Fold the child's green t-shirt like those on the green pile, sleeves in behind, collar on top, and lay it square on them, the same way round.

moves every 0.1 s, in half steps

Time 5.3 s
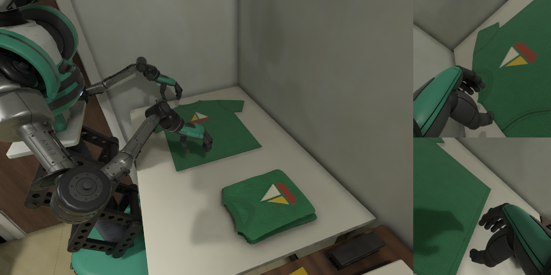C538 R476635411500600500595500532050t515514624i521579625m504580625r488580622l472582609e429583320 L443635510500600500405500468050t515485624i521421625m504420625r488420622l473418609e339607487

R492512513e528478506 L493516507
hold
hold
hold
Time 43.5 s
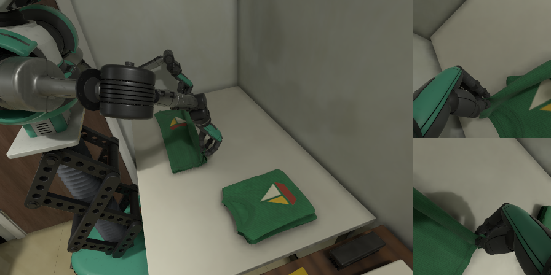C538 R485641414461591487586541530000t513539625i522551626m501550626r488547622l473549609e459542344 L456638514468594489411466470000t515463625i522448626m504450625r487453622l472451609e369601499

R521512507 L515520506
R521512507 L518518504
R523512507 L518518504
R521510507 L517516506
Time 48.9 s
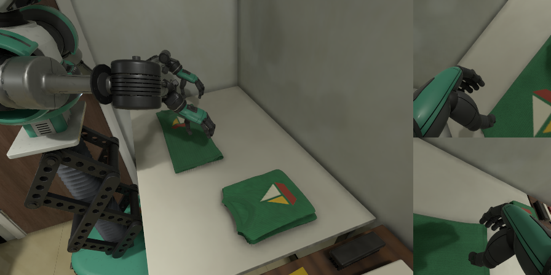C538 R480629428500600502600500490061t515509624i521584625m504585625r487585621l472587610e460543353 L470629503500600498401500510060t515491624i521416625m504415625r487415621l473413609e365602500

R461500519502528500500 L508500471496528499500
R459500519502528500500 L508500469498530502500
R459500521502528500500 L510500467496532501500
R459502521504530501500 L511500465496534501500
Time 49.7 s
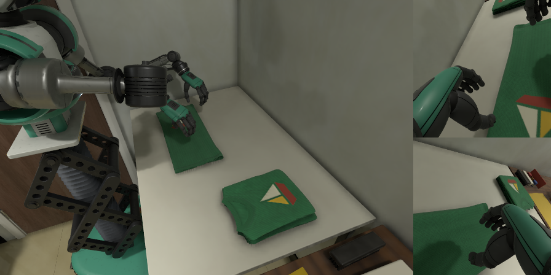C538 R463630437503600506588500452061t515509624i521584625m504585625r487585621l472587610e459551370 L473629489496600494416500554060t515491624i521416625m504415625r487415621l473413609e375598502

R460506525502528498500 L511504463498538502500
R462506525502526498500 L509506461496538501500
R464510526502526498500 L509508463496538501500
R466512526502526498500 L507512463498538502500
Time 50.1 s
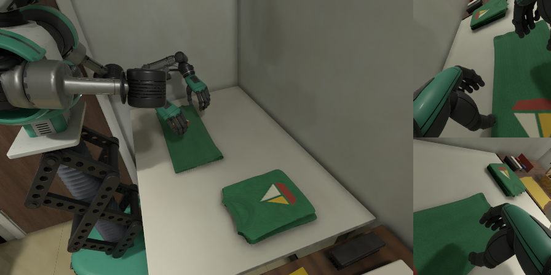C538 R456631442506600507577500436061t515509624i521584625m504585625r487585621l472587610e456556379 L475631481493600494433500575060t515491624i521416625m504415625r487415621l473413609e383596500

R466514526502524498500 L507512465498538504500
R469514524502522498500 L507512465498536504500
R471514524502522498500 L509512465498534502500
R473514523502520498500 L506514467500534502500
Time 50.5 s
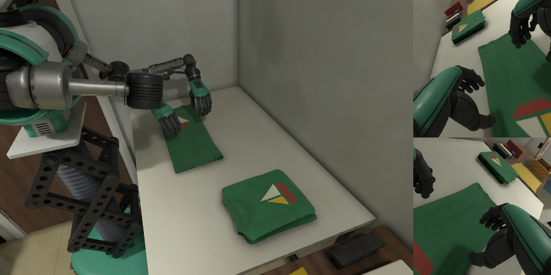C538 R450634447509599507567500425061t515509624i521584625m504585625r487585621l472587610e452562387 L476633475490599495452500588060t515491624i521416625m504415625r487415621l473413609e391592497

R475514521502518498500e475530525 L506514471500532502500
R479514520502516498500e475534519 L504512472500530502500
R482514518502516498500e473534519 L504512472498526502500
R484512518502512498500e476530517 L503512476498524502500
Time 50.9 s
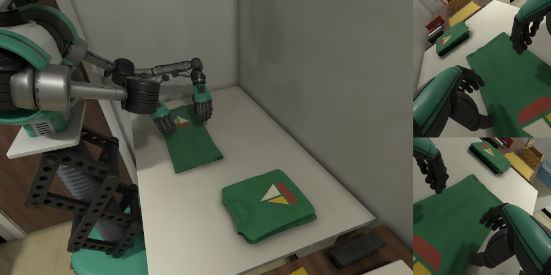C538 R445637452511599507555500417061t515509624i521584625m504585625r487585621l472587610e446568392 L477637468487599497475500597060t515491624i521416625m504415625r487415621l473413609e398588493

R484508514500510498500e480524514 L505508478500520500500
R489506509500506500500 L502504488500512500500
L501502496
hold
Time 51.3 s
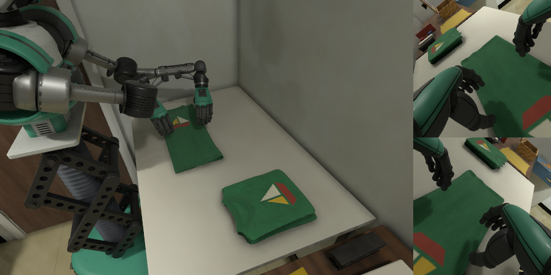C538 R443638454512599507551500414061t515509624i521584625m504585625r487585621l472587610e444571394 L478638466486599498485500599060t515491624i521416625m504415625r487415621l473413609e402587491

hold
R502512502e490514499 L500512502
R501526506e482526500 L499526506
R499536508e477528503 L499536510
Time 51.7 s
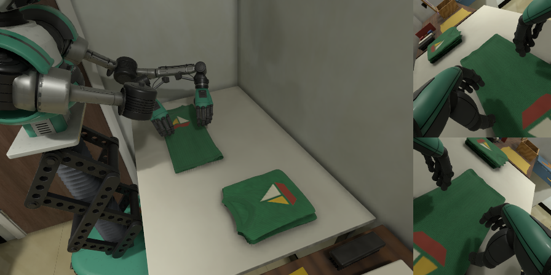C538 R443641454511599507551500414061t515509624i521584625m504585625r487585621l472587610e442574394 L478640466486599497484500599060t515491624i521416625m504415625r487415621l473413609e402586491

R499538508e477528505 L498538512
R499536508e475528505 L498536512
R499532508e479522505 L497532508
R499518506 L499518504
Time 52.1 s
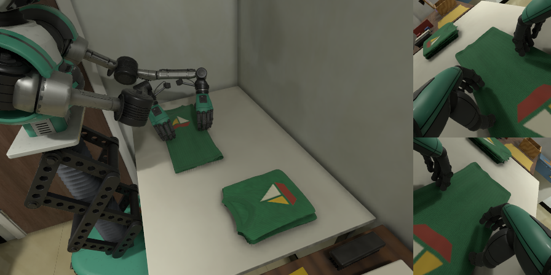C538 R443648456511599507551500414061t515509624i521584625m504585625r487585621l472587610e437579396 L478648468486599497484500599060t515491624i521416625m504415625r487415621l473413609e403585489

L500506502
hold
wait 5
R500502500 L500502500
R500504500 L500506500
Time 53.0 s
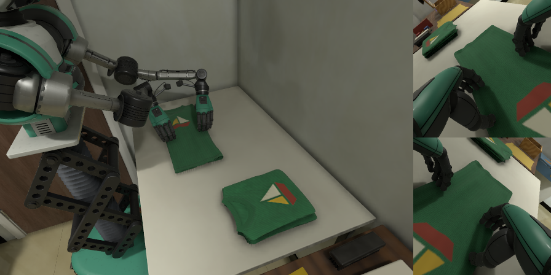C538 R443649457512599507551500414061t515509624i521584625m504585625r487585621l472587610e437579396 L478648469486599498484500599060t515491624i521416625m504415625r487415621l473413609e403585489

hold
hold
hold
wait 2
R500502500m500499500 L500502500
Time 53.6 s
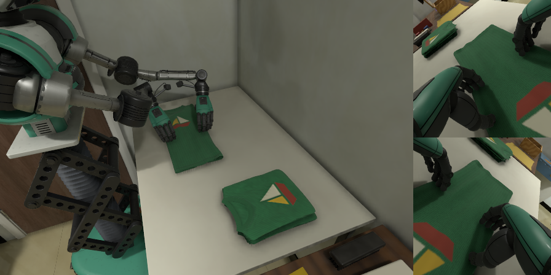C538 R443650457512599507551500414061t515509624i521584625m504585625r487585621l472587610e437579396 L478649469486599498484500599060t515491624i521416625m504415625r487415621l473413609e403585489

L500504500
R500502500 L500504500
hold
Rm501500500
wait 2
R500502500 L500502500
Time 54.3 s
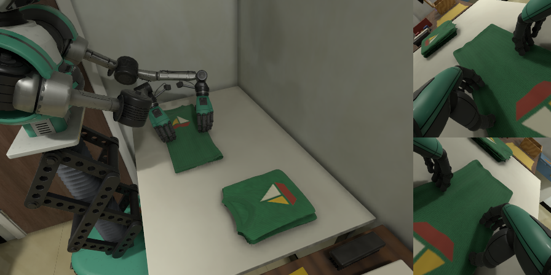C538 R443650457512599507551500414061t515509624i521584625m504585625r487585621l472587610e436579396 L478650469486599498484500599060t515491624i521416625m504415625r487415621l473413609e404585489

R500504500 L500506500
hold
hold
hold
R500502502t500503500i500497500m499497500r500497500l500499500 L498504502t500496500i500503500m500503500r500503500l500504500
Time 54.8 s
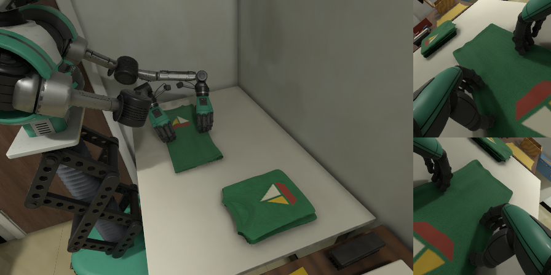C538 R443650456512599507551500414061t515509624i521584625m505585625r487585621l472587610e436579396 L478650469486599497484500599060t515491624i521416625m504416625r487415621l473413609e404585489

R499502506t500506500i500495500m499495500r500495500l500496500 L497504506t500494500i500505500m500505500r500505500l500506500
R497504508i500495500r500495500 L497504508i500505500r500505500l500506500
R497502508t500505500i500495500m500495500r500495500l500497499 L497504508t500495500i500505500m500505500r500505500l500506500
R497502508t500504500i500495500m500496500r500495500l500497499 L497504508t500496500i500505500m500505500r500505500l500506500
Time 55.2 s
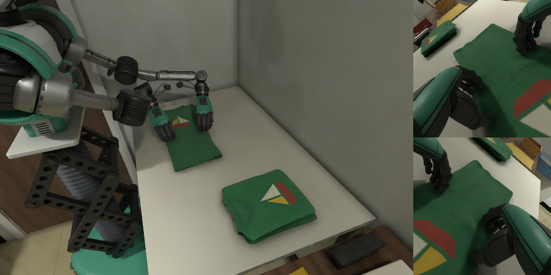C538 R443650458512599507551500414051t515514624i521579625m504581625r488580621l472583609e436579397 L477650470487599497484501599051t515486624i521421625m504420625r487420621l473420609e404585489

R497502508t500504500i500495500m500496500r500495500l500496500 L497504510t500496500i500505500r500505500l500506500
R497502508t500504500i500495500m500496500r500495500l500494500 L497504510t500496500i500504500m500504500r500505500l500506500
R497502508t500504500i500495500m500496501r500495500l500494500 L495504509t500496500i500504500m500504500r500505500l500506500
R497502508t500504500i500495500m500496501r500495500l500495500 L495504509t500496500i500504500m500504500r500505500l500506500
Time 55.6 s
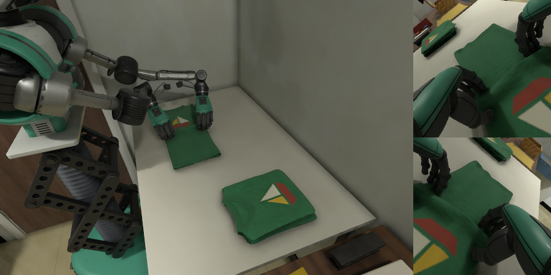C538 R442650459512599507551500414041t515519624i521573625m504576625r488573621l472576609e435579399 L477650471487599497484501599041t515481624i521427625m504424625r488427621l472428609e403585490

R497502508t500504500i500495500m500496500r500496500l500495500 L495504509t500496500i500504500m500504500r500505500l500505500
R497504508t500504500i500495500m500495500r500496500l500495500 L495504507t500497500i500504500m500504500r500505500l500505500
R499504508t500504500i500495500m500495500r500496500l500495500 L495504507t500497500i500504500m500504500r500505500l500505500
R497502508t500504500i500495500r500496500l500495500 L497504508t500497500i500504500m500504500r500505500l500505500
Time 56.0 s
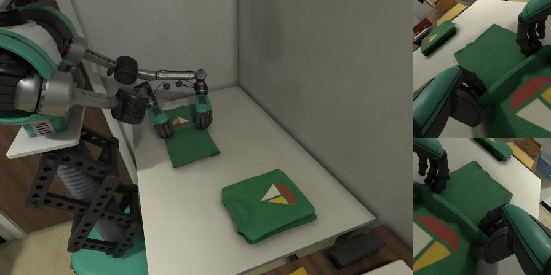C538 R442650460512599507551500414030t515523624i521567625m504571625r488568621l472570609e434579400 L477650472487599497484500599032t514477624i521432625m504429625r488432622l472435609e403585491

R497502508t500504500i500495500m500496501r500496500l500495500 L497504510t501497500i500504500r500505500l500504500
R497502508t500504500i500495500m500496501r500496500l500495500 L495502509t501497501i500504500m500503501r500505500l500504500
R497502508t500504500i500494500m500496500r500496500l500495500 L495504509t500497501i500505500m500503501r500505500l500504500
R497502508t500505500i500494500m500495500r500495500l500495500 L495504507t500497500i500505500m500504500r500505500l500504500
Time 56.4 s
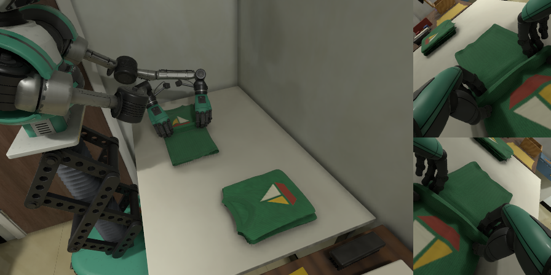C538 R441650462512599507551500414021t515528624i521561626m504566625r488563621l472564609e433579401 L476650474487599497484501599023t515472624i521436625m504433625r487438622l472440609e402585491

R497504508t500505500i500494500m500495500r500495500l500495500 L497504508t500495500i500505500m500505500r500505500l500505500
Rt500505500i500494499m500496500r500495500l500495500 L497504506t500495500i500505500r500505500l500505500
Rt500505500i500493499m500496500r500495500l500495500 Li500505500m500504500r500506500l500505500
Rt500505500i500494500m500496501r500495500l501495500 Lt500495500i500506500m500504500r500506500l500505500
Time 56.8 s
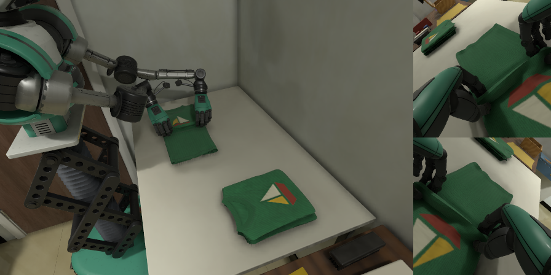C538 R441650463512599507551500414010t515532625i521555626m504561625r488557622l472557609e432579402 L476650475486599497484501599014t515468625i521442626m504437625r487445622l472446609e402585491

R500502500t500506500i500494500m500496501r500495500l501495500 L498504502t500494500i500506500m500504500r500506500l501505500
Rt500507499i500493498m500495500r500495500l500495500 Lt500493499i500507499m500504500r500506500
Rt500504499m500494500r500495500l500495500 Lt501494499i500508498m500505500
Ri499497499m500494500r500494500 Lt501497499i500508498m500505500r500503499
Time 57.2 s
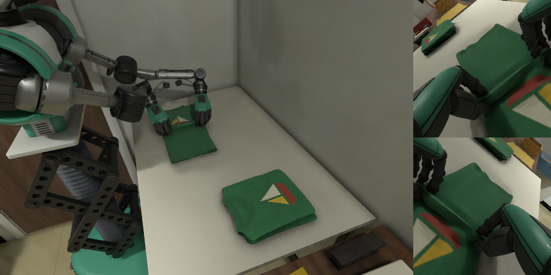C538 R441650463512599507551500414006t515532626i522550625m504556626r487552622l472551609e432579402 L476650475486599497484500599008t514467625i521446626m504441625r487451622l473451609e402585492

Rm500494500 Li500503499m500505500
Rm500494500 Lm500506500
Rm500494500 Li499502499m500506499
Rt501515496i500494498m500497498 Lt500493499i499504499m500501499l500499500
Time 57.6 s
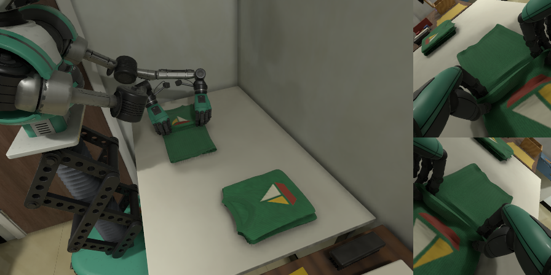C538 R441650462512599507551500414005t515531626i521550625m504551626r487548622l472549609e432578402 L476650474487599497484501599008t515468625i522446626m504445626r487453621l473451609e402585492

Rt502530489i499486494m501494496 Lt502479493i498512496m500504497
Rt504542480i497479490m501491494 Lt504466485i498519492m500508495
Rt504543478i495479489m501490494 Lt505459479i498523489m501511495
Ri493480490 Lm501511495l500501500
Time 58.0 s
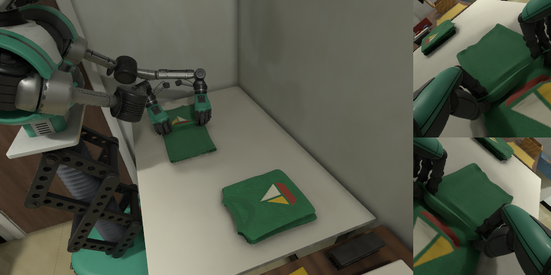C538 R441650463512599507551500414002t516533625i523549625m504551625r487548622l472549609e432579402 L476650475486599497484501599004t515465625i521447626m504445625r487452622l473450609e402585492

Ri495479489
Rt505542479i497478489 Li498524489
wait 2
Ri497477488 Lt505460480m500512495
hold
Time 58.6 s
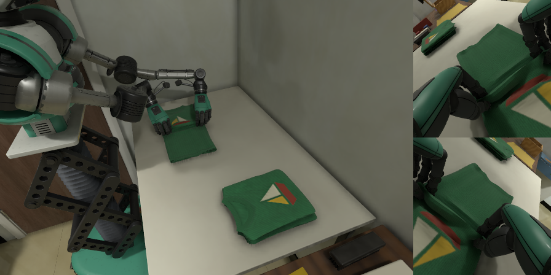C538 R441650463512599507551500414002t515534625i521550626m505551625r487548622l472549609e432579402 L476650475486599497484501599004t515465625i520447626m504446625r487452622l473451609e402585492

hold
Li498525488m501512494
Lt506459479
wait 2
R500496502500500500500 L499498506
R497486506502500500500 L497488510
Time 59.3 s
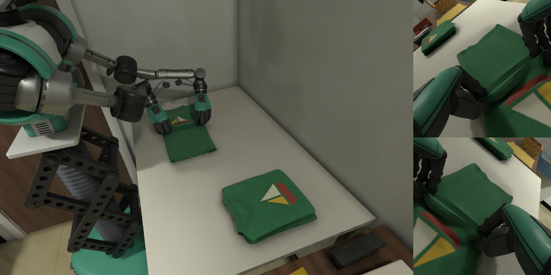C538 R441650463512599507551500414002t515534625i522551626m505552625r487548622l472549609e432578402 L476650475486599497484500599003t515465625i522447626m503446626r487452622l473451609e402585492

R497480510504500502500m500489494 L496480512e489498521
R494474511 L496476512e491496523
R494472511504500502500 L496472514
R494470513504500502500 L494470513
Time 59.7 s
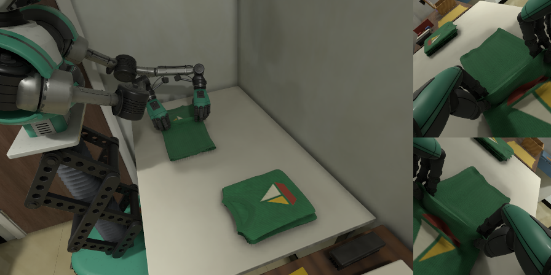C538 R440644465510599510551504414002t515534625i522551626m504552625r487548622l472549609e434577402 L475645478486599498484500599003t515465625i522447626m503446626r487452622l473451609e400585496

R496470514506500503500 L494468515
R496468516506500503500 L494468515
R496466516506500503500 L494466517
R494464515505500505500 L494466517
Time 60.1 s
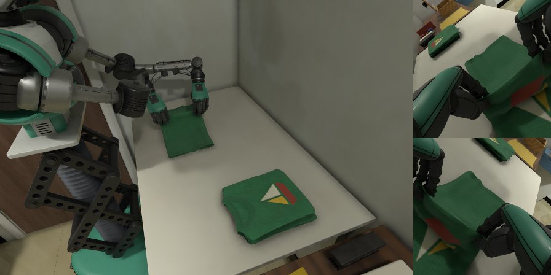C538 R439638469508599514551508414002t515534625i522551626m504552625r487548622l472549609e435575403 L474638481486599497484500599003t515465625i522447626m503446626r487452622l473451609e398585499

R494464515507500505500 L494464515
R494462515507500505500 L494462515
R496460516508500503500e512476504 L494458515
R494458515506500503500e513472506 L496458516
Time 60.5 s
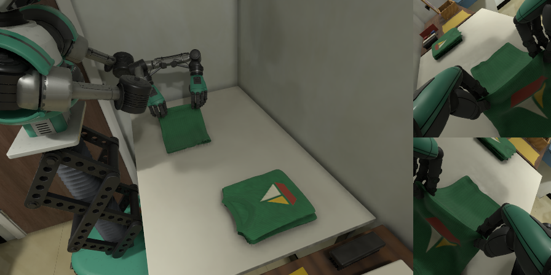C538 R438630472505598519551514415002t515534625i522550626m504552625r487548622l472549609e437572403 L472630484486599498484500599003t515465625i522447626m503446626r487452622l473451609e397584502

R494456515506500503500e513466508 L494456517500502500500
R494454515505500505500e513466508 L494456517498502500500
R496450516505500505500e511466507 L494450517496500499500
R494454513505500505500e511470507 L494454515496500499500
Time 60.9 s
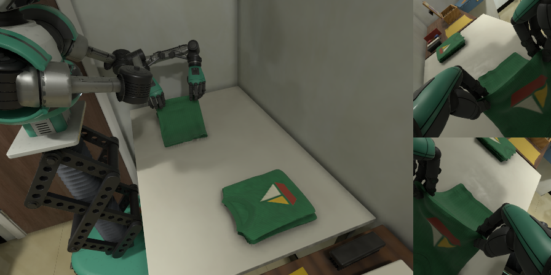C538 R437622475503598522550517415002t515534625i522550626m504552625r487548622l472549609e439565405 L471622487487599496485502599003t515465625i522447626m503446626r487452622l473451609e396582505

R497470510e507478505 L497470510
R498488504 L499488504
hold
hold
hold
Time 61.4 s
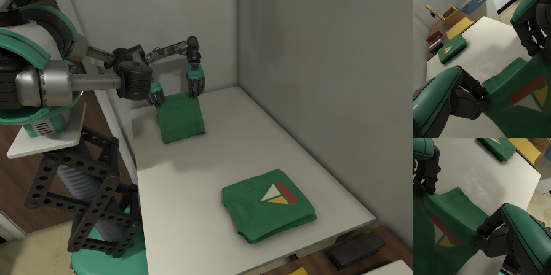C538 R436618476502597523550519416002t515534625i522550626m504552625r487548622l472549609e440562405 L471618489487599495485503599003t515465625i522447626m503446626r487452622l473451609e396581506

hold
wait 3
R499480504502500500500e506482503 L498480504496500499500
R497460508e509464505 L497460510494500499500
R497448508502500500500e511452507 L497448510494500499500
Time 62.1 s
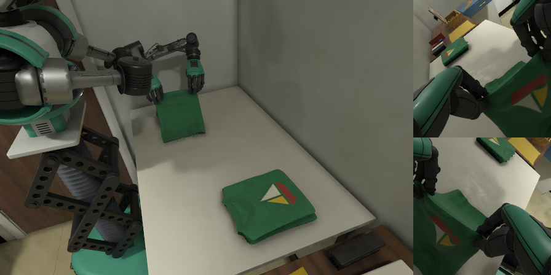C538 R436613477502597524550520416002t515534625i522550626m504552625r487548622l472549609e441559406 L471614490487599493485505599003t515465625i522447626m503446626r487452622l473451609e396581507

R498450504502500502500e511450506 L497450506494500499500e500482516
R500452502e512450504 L500452502494500499500e499478520
R500454500e510450501 L500454502494500499500e502478518
R500456500e508450503 L500454500494500499500e502480516
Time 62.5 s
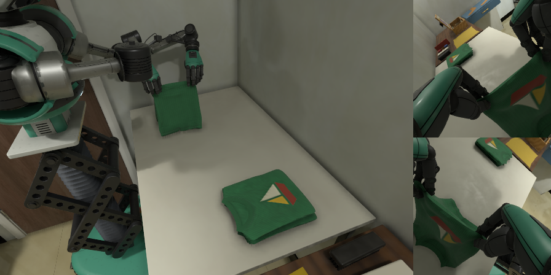C538 R436605478501597525550521416002t515534625i522550626m504552625r487548622l472549609e443549407 L471605490488599489485509598003t515465625i522447626m503446626r487452622l473451609e396577510

R500454498e506452501 L500454500494500499500e502478516
R500456498e504462499 L500458498494500499500e502480514
R501458496e504462497 L500458498494500499500e502478512
R501460496e502460496 L501460496494500499500e502478514
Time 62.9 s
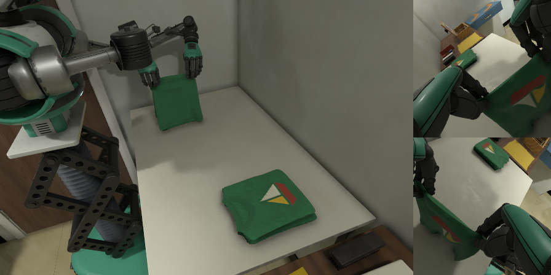C538 R436595477501597525550521416002t515534625i522550626m504552625r487548622l472549609e444540407 L471595490488598485485513598003t515464625i522447626m503446626r487452622l473451609e397573513

R501462494e502464498 L501462496494500499500
R501464494e503464494 L502466496494500499500
R501466494e501460496 L503466494494500499500
R503468494e501466496 L503468494494500499500
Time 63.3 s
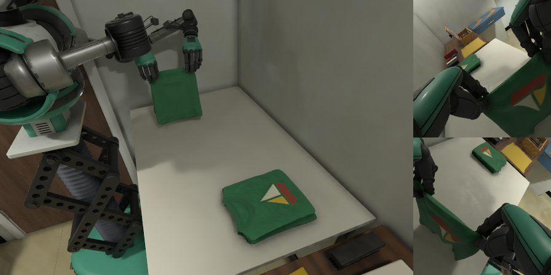C538 R436588476501597525550521416002t515534625i522550626m504552625r487548622l472549609e445532406 L471588488489598481485517597003t515464625i522447627m503446626r487452622l473451609e397569514

R501472492 L501470492494500499500
R501474492 L501474494
R503476494e501478492 L503478494496500499500e501486504
R502486496 L502486496
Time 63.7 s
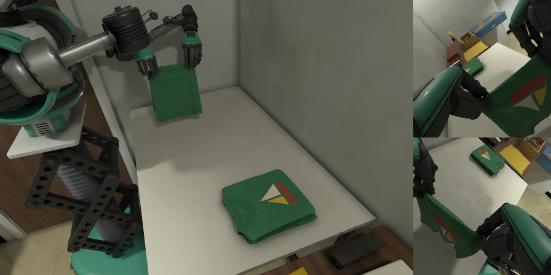C538 R437583475501597525550521416002t515534625i522550626m504552625r487548622l472549609e445528404 L472583487489597478485521597003t515464625i522447627m503446626r487452622l473451609e398568515

R500494498
hold
hold
hold
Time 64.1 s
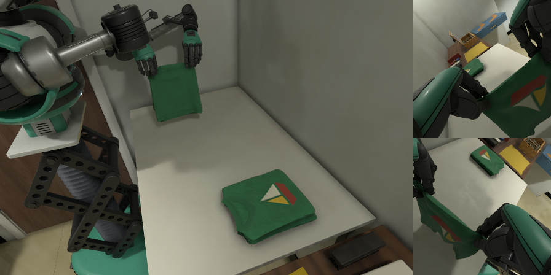C538 R437583475501597525550521416002t515534625i522550626m504552625r487548622l472549609e445527404 L472583487489597478485521597003t515464625i522447627m503446626r487452622l473451609e398567515

hold
hold
hold
hold
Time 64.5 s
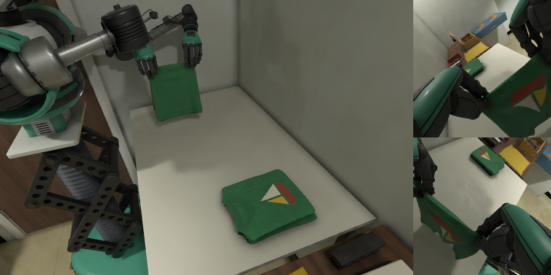C538 R437583475501597525550521416001t515534625i522550626m504552625r487548622l472549609e445527404 L472583487489597478485521597003t515464625i522447627m503446626r487452622l473451609e398567515

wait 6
B500499500
B501498499
B502497499
B502496499
